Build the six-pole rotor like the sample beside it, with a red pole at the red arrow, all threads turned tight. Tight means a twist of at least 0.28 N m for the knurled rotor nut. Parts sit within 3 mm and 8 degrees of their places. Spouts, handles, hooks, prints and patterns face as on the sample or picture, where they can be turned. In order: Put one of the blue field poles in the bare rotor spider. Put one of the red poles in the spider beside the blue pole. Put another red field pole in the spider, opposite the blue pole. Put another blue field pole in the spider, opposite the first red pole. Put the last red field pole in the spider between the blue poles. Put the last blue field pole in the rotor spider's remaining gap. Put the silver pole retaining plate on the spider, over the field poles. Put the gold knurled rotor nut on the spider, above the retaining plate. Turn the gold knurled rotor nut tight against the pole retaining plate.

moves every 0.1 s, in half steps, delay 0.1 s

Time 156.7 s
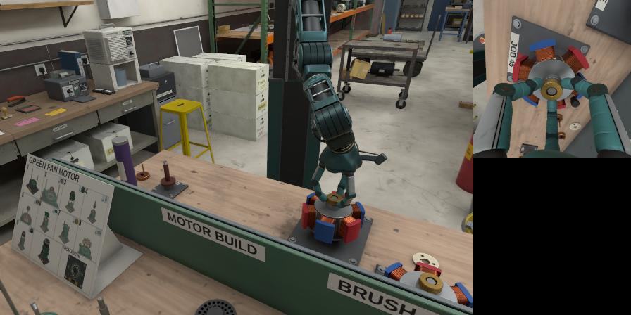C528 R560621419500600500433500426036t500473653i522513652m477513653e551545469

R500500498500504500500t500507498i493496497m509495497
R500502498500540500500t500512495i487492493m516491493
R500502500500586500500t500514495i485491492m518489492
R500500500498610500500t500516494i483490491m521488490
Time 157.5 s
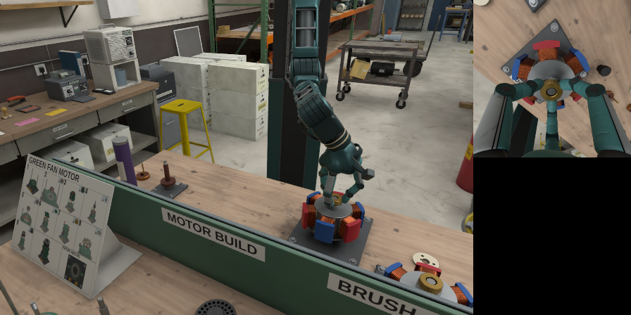C528 R560621419499600500403499524032t500475652i520511651m479512652e549558486

R502500500498614500500t500519491i477487487m526485485
R502500500498610500500t500508497i490494496m511493495
R502500500498606500500t500499500i500500501m499500500
R502498498498550500500t500499500i501500500
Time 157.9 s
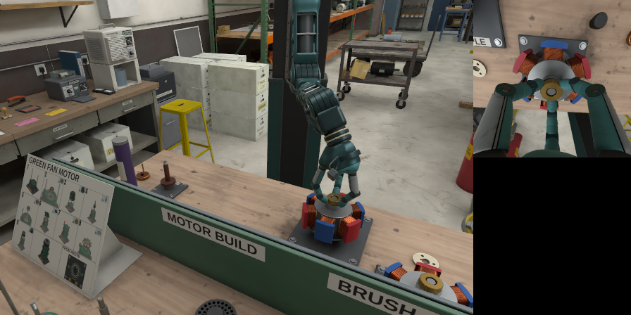C528 R560621419500600500453500588033t500475652i520512652m478512652e552565499

R502500498500466500500t500498500i501501499m499501500
R500502498502410502500t500498500i501501499m499501500
R500502498500390500500t500496500i503502499m496502500
R500500498500384500500t500496500i505503500m496502500
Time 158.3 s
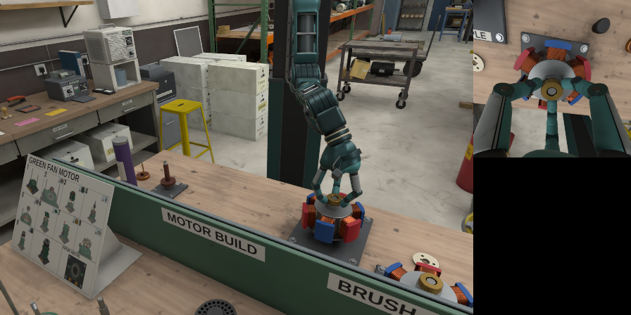C528 R560621419499600500430499571038t500472652i523513652m476514653e552564498

R500500500500386500500
R500500500502386500500m498501500
R500500500502386500500t500499500
R500498498502384500500t500505500i497498501m504497500
